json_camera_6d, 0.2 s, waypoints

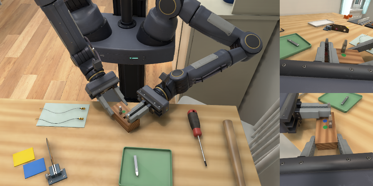R -77 51 839, 57 82 -10, -76 47 -46, 49. L -29 78 780, -75 53 -39, -66 -54 53, 7. Camera 667, 0 -70 -71
{"right": {"position": [-0.077, 0.051, 0.839], "rotation": [0.330, -0.336, -0.882, -0.755, 0.467, -0.460], "gripper": 0.049}, "left": {"position": [-0.029, 0.078, 0.780], "rotation": [-0.072, -0.650, -0.757, -0.655, -0.541, 0.527], "gripper": 0.007}}

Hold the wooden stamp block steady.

{"right": {"position": [-0.077, 0.050, 0.839], "rotation": [0.329, -0.337, -0.882, -0.754, 0.468, -0.460], "gripper": 0.068}, "left": {"position": [-0.028, 0.078, 0.780], "rotation": [-0.080, -0.648, -0.757, -0.655, -0.538, 0.530], "gripper": 0.024}}
